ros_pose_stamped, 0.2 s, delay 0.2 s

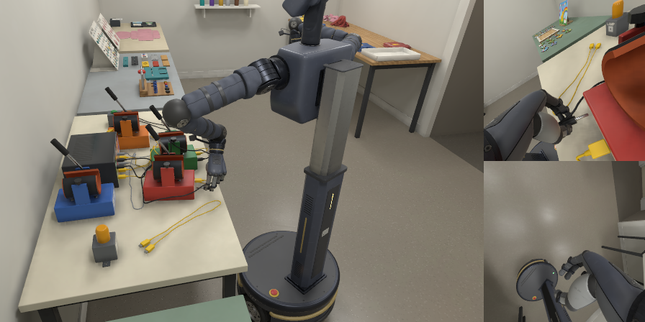R 442 -372 1132, -24 63 -74, -14 -77 -62, 28, tips 15 25 124, 24 68 126, 6 68 125, -10 40 66, -22 39 60. L 166 394 844, 11 16 -98, 87 -50 2, 9, tips 14 -35 125, 25 -58 126, 6 -61 125, -10 -42 56, -22 -42 51. Base. Camera -824 1115 1711, 63 -57 -52, -66 -75 4
right_pose: {position: {x: 0.4416, y: -0.3721, z: 1.1322}, orientation: {x: -0.932, y: 0.025, z: 0.137, w: 0.335}}
right_gripper: {position: 0.0277}
right_thumb: {thumb_x: 0.0151, thumb_y: 0.0255, thumb_z: 0.1244}
right_index: {index_x: 0.0236, index_y: 0.0684, index_z: 0.1256}
right_middle: {middle_x: 0.0060, middle_y: 0.0681, middle_z: 0.1251}
right_ring: {ring_x: -0.0096, ring_y: 0.0404, ring_z: 0.0664}
right_little: {little_x: -0.0215, little_y: 0.0394, little_z: 0.0601}
left_pose: {position: {x: 0.1656, y: 0.3942, z: 0.8445}, orientation: {x: -0.861, y: -0.499, z: -0.088, w: 0.041}}
left_gripper: {position: 0.0092}
left_thumb: {thumb_x: 0.0141, thumb_y: -0.0354, thumb_z: 0.1246}
left_index: {index_x: 0.0250, index_y: -0.0582, index_z: 0.1257}
left_middle: {middle_x: 0.0059, middle_y: -0.0611, middle_z: 0.1249}
left_ring: {ring_x: -0.0100, ring_y: -0.0424, ring_z: 0.0559}
left_little: {little_x: -0.0219, little_y: -0.0419, little_z: 0.0510}
base: {forward: 0.0000, left: 0.0000, turn_left: 0.000}

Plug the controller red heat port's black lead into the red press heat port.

right_pose: {position: {x: 0.4415, y: -0.3725, z: 1.1322}, orientation: {x: -0.932, y: 0.025, z: 0.137, w: 0.335}}
right_thumb: {thumb_x: 0.0149, thumb_y: 0.0249, thumb_z: 0.1247}
right_index: {index_x: 0.0237, index_y: 0.0678, index_z: 0.1257}
right_middle: {middle_x: 0.0059, middle_y: 0.0679, middle_z: 0.1255}
right_ring: {ring_x: -0.0096, ring_y: 0.0404, ring_z: 0.0666}
right_little: {little_x: -0.0214, little_y: 0.0394, little_z: 0.0602}
left_pose: {position: {x: 0.1719, y: 0.4034, z: 0.8440}, orientation: {x: -0.859, y: -0.503, z: -0.086, w: 0.041}}
left_gripper: {position: 0.0000}
left_thumb: {thumb_x: 0.0174, thumb_y: -0.0590, thumb_z: 0.1156}
left_index: {index_x: 0.0215, index_y: -0.0455, index_z: 0.1211}
left_middle: {middle_x: 0.0053, middle_y: -0.0501, middle_z: 0.1205}
left_ring: {ring_x: -0.0101, ring_y: -0.0426, ring_z: 0.0558}
left_little: {little_x: -0.0212, little_y: -0.0411, little_z: 0.0516}
base: {forward: 0.0001, left: 0.0000, turn_left: 0.000}
